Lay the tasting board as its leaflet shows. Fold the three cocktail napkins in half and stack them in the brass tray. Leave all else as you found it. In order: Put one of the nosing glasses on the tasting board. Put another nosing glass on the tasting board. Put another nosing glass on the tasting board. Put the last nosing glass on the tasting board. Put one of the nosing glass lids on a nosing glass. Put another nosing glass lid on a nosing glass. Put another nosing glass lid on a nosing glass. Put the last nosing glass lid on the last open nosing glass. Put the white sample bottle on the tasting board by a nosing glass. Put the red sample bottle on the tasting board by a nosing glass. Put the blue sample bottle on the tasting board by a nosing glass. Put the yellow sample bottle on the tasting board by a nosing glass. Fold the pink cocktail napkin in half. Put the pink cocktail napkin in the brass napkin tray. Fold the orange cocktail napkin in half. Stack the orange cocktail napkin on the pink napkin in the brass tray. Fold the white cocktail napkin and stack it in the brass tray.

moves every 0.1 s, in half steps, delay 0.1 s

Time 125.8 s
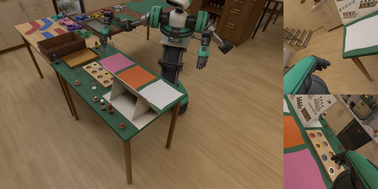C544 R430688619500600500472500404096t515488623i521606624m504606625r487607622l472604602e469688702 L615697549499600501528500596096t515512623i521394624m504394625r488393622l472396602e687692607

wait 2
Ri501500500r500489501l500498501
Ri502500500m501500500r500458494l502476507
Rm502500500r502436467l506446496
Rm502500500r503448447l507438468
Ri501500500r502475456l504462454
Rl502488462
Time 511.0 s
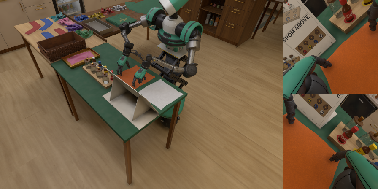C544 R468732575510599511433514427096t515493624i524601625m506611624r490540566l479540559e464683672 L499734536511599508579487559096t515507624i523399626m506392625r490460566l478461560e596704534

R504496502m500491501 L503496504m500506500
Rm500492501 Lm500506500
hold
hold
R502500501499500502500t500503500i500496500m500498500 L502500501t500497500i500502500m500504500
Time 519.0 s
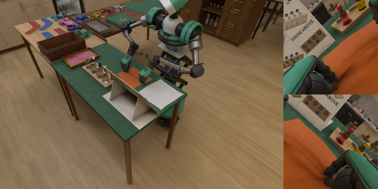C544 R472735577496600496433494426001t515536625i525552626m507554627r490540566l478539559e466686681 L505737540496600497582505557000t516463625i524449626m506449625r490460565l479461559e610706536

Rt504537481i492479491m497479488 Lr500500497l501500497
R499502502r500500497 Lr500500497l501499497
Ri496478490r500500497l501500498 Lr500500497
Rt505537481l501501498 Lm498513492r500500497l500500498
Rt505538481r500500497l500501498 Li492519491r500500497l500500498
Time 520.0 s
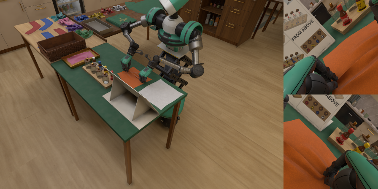C544 R472734578496600496433494426000t515537625i525550626m507552626r490541558l479541553e466686681 L505736540496600497582505557000t518461624i526450626m506456623r491459558l479459552e610706535

R497482501r500501499l500501499 L500478500
R498478499 L500478500r499499499
R500478500r500501499 L501478498r500498499
R500478500r499501499 L501478498
R499480502 L501478498
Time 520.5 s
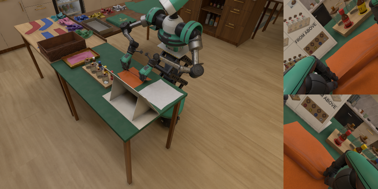C544 R472730578496600496433494426000t515537625i525549625m507552626r490542556l478542551e465685681 L505731540496600497582505557000t518461624i526450626m506456623r490458556l478458551e609705534

R500480500r500501499 L500480500
L502486501
R500494500
hold
hold
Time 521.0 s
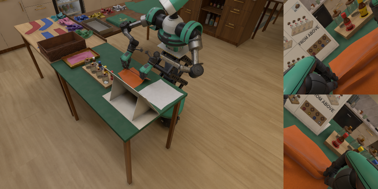C544 R472727578496600496433494426000t515537625i525549625m507552626r490543556l478542551e465684680 L505728540496600497582505557000t518461624i526450626m506456623r490457556l478458551e608704534

hold
R498496499504500495500 L498498499504500495500
R498492499509500491500 L498492499506500492500
R498484499 L498484499503500493500
R502478501504498497500 L501478498
R503470504 L500472500
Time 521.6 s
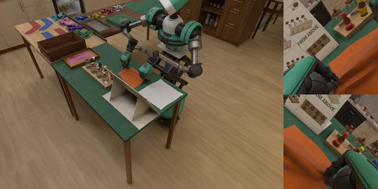C544 R472724578500600500433500426000t515537625i525549625m507552626r490543556l478542551e464683679 L505725540500600500582500557000t518461624i526450626m506456623r490457556l478458551e605703533

R503466504500498500500 L501466503
R503464504 L501464503
R503466504 L502466501
R502466501 L502466501
R504466502500498500500e495482497 L504466502
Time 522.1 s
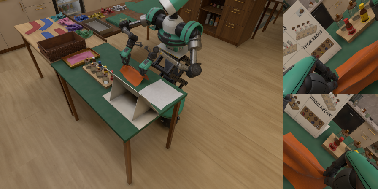C544 R472716579500600500434500425000t515537625i525549625m507552626r490543556l478542551e463680679 L505717541500600500582500557000t518461624i526450626m506456623r490457556l478458551e602701532

R505466504e494480499 L505466503
R505466504500498500500 L506466505
R506466505 L506468505
R506466505500498500500 L506468505
R506470505 L506470505
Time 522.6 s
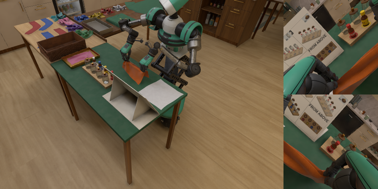C544 R474707580500600500435500424000t515537625i525549625m507552626r490543556l478542551e462676678 L507708542500600500582500557000t518461624i526450626m506456623r490457556l478458551e599699531

R506474505 L506474505e493486492
R505480504 L506482505
R503488504 L504488502
R502494501 L502494501
hold
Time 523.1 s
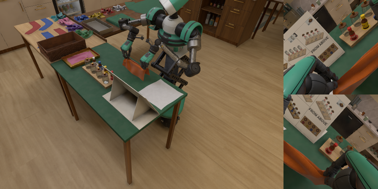C544 R475703581500600500435500424000t515537625i525549625m507552626r490543556l478542551e462675678 L508704543500600500582500557000t518461624i526450626m506456623r490457556l478458551e598697529

hold
hold
hold
hold
hold
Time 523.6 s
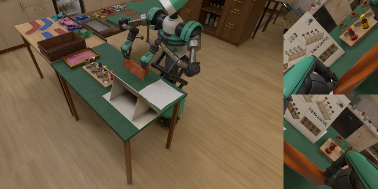C544 R475703580500600500435500424000t515537625i525549625m507552626r490543556l478542551e462675678 L508704543500600500582500557000t518461624i526450626m506456623r490457556l478458551e598697529

hold
hold
hold
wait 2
B503496495
B508490486
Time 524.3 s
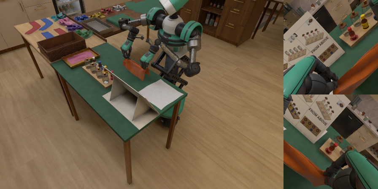C544 R474703581500600500435500424000t515537625i525549625m507552626r490543556l478542551e461675679 L507704543499600500582500557000t518461624i526450626m506456623r490457556l478458551e597697529

B514481476
B520473465
B525464456
B530458447
B533453440
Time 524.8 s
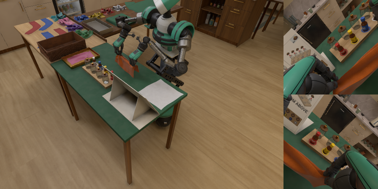C544 R446703603500600500424500435000t515537625i525549625m507552626r490543556l478542551e450675698 L473704560499600500590500544000t518460624i526450626m506456623r490457556l478458551e565698533

B536449434
B537445432
B538444430
B538444430
B537446432
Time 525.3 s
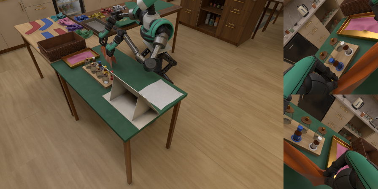C544 R412703642500600500412500453000t514537625i525549625m507551626r490543556l478542551e436675737 L428704595500600500597500523000t518460624i526450626m506457623r490457556l478458551e508697549

B535449437
B532455442
B528461450
B523468459
B518475469
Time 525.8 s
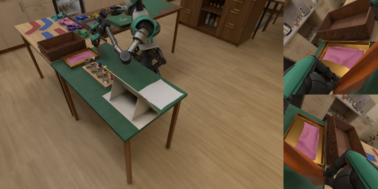C544 R389703682500600500404500471000t514537625i525549625m507551626r490543556l478542551e431675771 L397704632500600500600500504000t518460624i526450626m506457623r490457556l478458551e466697572

B512484479
B506493490
hold
hold
hold
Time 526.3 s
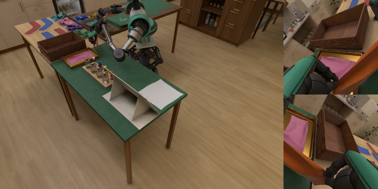C544 R386703689500600500403500474000t514537625i525549625m507551626r490543556l478542551e431675777 L392704639500600500600500500000t518460624i526450626m506457623r490457556l478458551e458697577

hold
hold
hold
L501500498500502500500
hold
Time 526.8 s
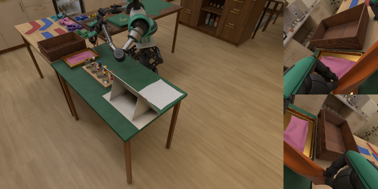C544 R386703690500600500403500474000t514537625i525549625m507551626r490543556l478542551e431675777 L392704640500600500600500500000t518460624i526450626m506457623r490457556l478458551e458697577

hold
hold
hold
hold
Rm497481489
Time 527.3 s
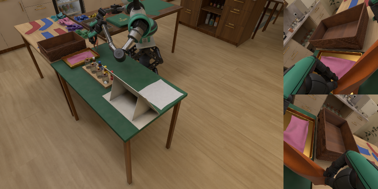C544 R386703690500600500403500474000t514537625i525549625m507551626r490543556l478542551e431675777 L392704640500600500600500500000t518460624i526450626m506457623r490457556l478458551e459697577

hold
hold
hold
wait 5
R502498496 L497498496500502500500
R502498492 L494496490500504500500
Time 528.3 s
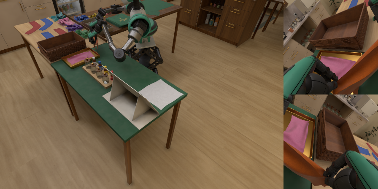C544 R386703689500600500403500474000t514537625i525549625m507551626r490543556l478542551e431675777 L391704640500600500600500499000t518460624i526450626m506457623r490457556l478458551e459697577

R502496483500502500500 L487494481500508500500
R501494474500504500500 L482494473500510500500
R503490461500504500500 L474492463500514500500
R506490452500506500500 L467490453498518499500
R508490442500506500500 L461488443498522499500
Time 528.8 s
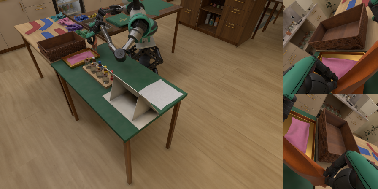C544 R387701682500600500403500477000t514537625i525548625m507550626r490543556l478542551e426675769 L386702632500600500599500489000t518460624i526450626m506457622r490457556l478458551e461695573

R509492435500508500500 L460488441500524500500
R511492430500510500500 L458490440502524501500
R513492426500512500500e468494423 L458492440500524500500
R515494427500512500500e472492420 L460494441500524500500
R515498427500512500500e477492418 L462496444500524500500
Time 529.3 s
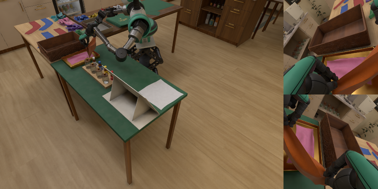C544 R389700666500600500401500485000t514537625i525548625m507550626r490543556l478542551e418675751 L376700618501600500595499470000t518460624i526450626m506457622r490457556l478458551e462691569

R518502426500512500500 L466498446499522502500
R519500427500514500500 L467498449499520502500
R522500426500514500500e491476418 L471502450500520500500
R520500425500516500500e491454422 L473500454500520500500
R519500427500516500500e494442424 L474502457500518500500
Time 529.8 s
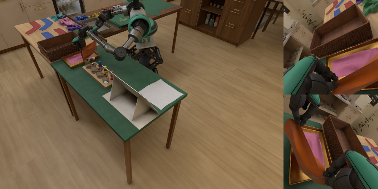C544 R394700647500600500400500497000t514537625i525548625m507550626r490543556l478542551e415670730 L368700605501600500588499453000t518460624i526450626m506457622r490457556l478458551e460688569

R519504427500516500500e502444421 L475502459501518503500
R518502426500518500500e510446420 L476504462499516502500
R517504428500518500500e517450419 L478506463499516502500
R515516436500518500500e520464425 L481516471500512500500
R512524448498516499500e521486437 L483524476500510500500
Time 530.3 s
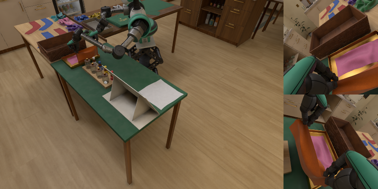C544 R399701629500600501401500513000t514537625i525549625m507550626r490543556l478542551e418657709 L362702594500600500580500440000t518460624i526450626m506457622r490457556l478458551e457685571

R509532462498514499500e518506453 L487530485
R506530474498510499500 L489528490499504502500
R505524485500506500500 L494524495
R504514491 L497514496
hold
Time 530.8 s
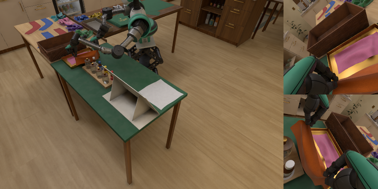C544 R400708621500600500403500523000t514537625i525549625m507550626r490543556l478542551e422659700 L360709591500600500578500437000t518460624i526450626m506457622r490457556l478458551e456687572

R502502501
hold
hold
hold
R499500502498500499500 L497498501
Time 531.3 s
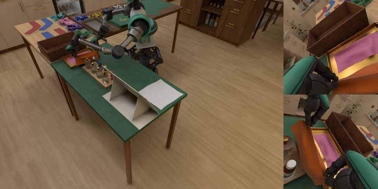C544 R400708621500600500403500523000t514537625i525549625m507550626r490543556l478542551e422659700 L360709591500600500578500437000t518460624i526450626m506457622r490457556l478458551e456687572

R497498505498502499500 L496496503
R492498512500504500500 L492494507
R487496518500506500500 L489494513
R480496524500508500500 L484494519
R478496527500510500500 L481494522
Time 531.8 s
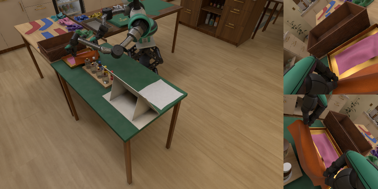C544 R397708624500600500404500528000t514537625i525548625m507550626r490543556l478542551e420659703 L357708594500600500578500437000t518460624i526450626m506457622r490457556l478458551e454686573

R475496530500510500500 L479496525
R471498533500512500500 L475498528500502500500
R470502534500512500500 L475502528
R469506536500514500500 L475504528
R472510535500512500500 L475510528
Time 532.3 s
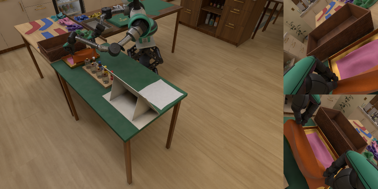C544 R389708633500600499408500538000t513538625i525548625m507550626r490543556l478542551e418660708 L351709601500600500577500436000t518460624i526450626m506457622r490457556l478458551e448685579

R473514534501512498500 L475512528
R474518532500508500500t506538481m497481489e493502523 L475516528
R474518532500508500500 L475518528
R475520530500506500500 L475520528
R476524531m497481488 L478522527
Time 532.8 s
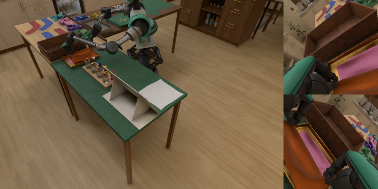C544 R383713640500600499411501545000t513538625i525548625m507550626r490543556l478542551e417662714 L345713608500600500577500436000t518460624i526450626m506457622r490457556l478458551e443684585

R477528529502504501500 L480526524
R478528527 L480528524
R482530523500504500500 L481530522
R483528521 L482528518
R488524516 L486522515
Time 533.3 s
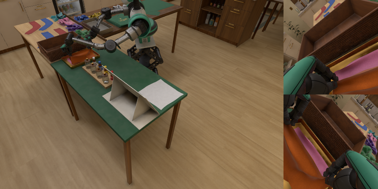C544 R377720646500600499412501547000t513538625i525548625m507550626r490543556l478542551e416665718 L340720613500600500577500436000t518460624i526450626m506457622r490457556l478458551e439685591

R492518512 L490518511
R495512506 L495512506
R496508505 L496508503
hold
L499500502
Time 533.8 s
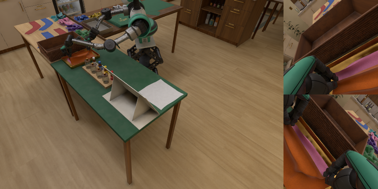C544 R376723648500600499412501547000t513539625i525548625m507550626r490543556l478542551e416667720 L338723615500600499577500436000t518460624i526450626m506457622r490457556l478458551e438685593

hold
hold
R501500503502500501500 L499500502502500501500
R497502505 L496504505
R494508508 L491508509
R491512514 L488512512500498500500
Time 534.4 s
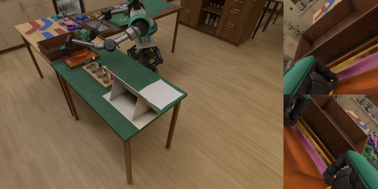C544 R375724649500600500412500547000t513539625i525548625m507550626r490543556l478542551e416667720 L338724616500600500577500436000t518460624i526450626m506457622r490457556l478458551e438684594

R488516516 L486516515
R486518520 L485520517
R486520520e498502514 L482520518
R486520520e498502513 L482520518
R488520516e499504511 L483518516
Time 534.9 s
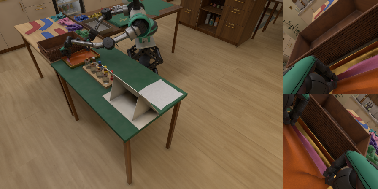C544 R371728653500600500412500547000t513539625i525548625m507550626r490543556l478542551e415668723 L334729620500600500578500437000t518460624i526450626m506457622r490457556l478458551e434682601

R490518515 L487516514
R494514513 L491512509
R497508507 L494508504
R499504502500500500500
hold
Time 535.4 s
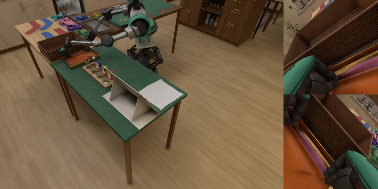C544 R369732655500600500412500548000t513539625i525548625m507550626r490543556l478542551e415669725 L332732623500600500578500437000t518460624i526450626m506457622r490457556l478458551e432680605

hold
hold
L501500498501500498500t502466482
Rt505527487i495490495m498489492r500499502l500499501 Lt501476489i495511495m499502497r500501502l500501501
Rt503506496i499505499m499504497r500498507l501497503 L500498500t499496497i498496500m500488502r500501504l501502506
Rt502491499i500514501m499515499r500498506l501498507 L500498500t498511500i498486500m501478503r500503507l501502505
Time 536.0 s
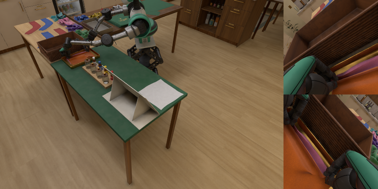C544 R369732655500600500412500548000t514540624i524552626m508551625r490542558l478541552e415669724 L332732622501600500578500437000t518459624i526448626m505455621r490458558l478460553e432679606

Rt501487500i500516500m498516500 Lt497515501i497489499m502478504r500502507l500501504
Rt499485502i499514500m499513501r500500502l500500504 Lt497516501i499487499m502483502r500501505
Rt499494501i499506500m500505501r500500502 Lt499507501i499494500m500495501l500500502
Rm501500500l500500502 Lt500501500i500497500r500500502
Rt500501500i500498500m500499500r500500502 Lm499502500
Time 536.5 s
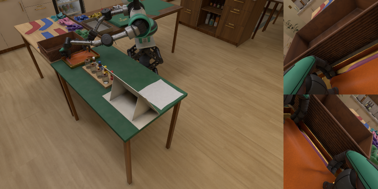C544 R369732655500600500412500548024t515527624i523567626m507566625r490541564l479539559e415669725 L332732622501600500578500437024t515473624i524434625m506433626r490460566l478461558e431679606

Rm500499500r500500502 Ll500500502
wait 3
Ll501500500
hold
R502502501 L500502500
hold
hold
R500500500
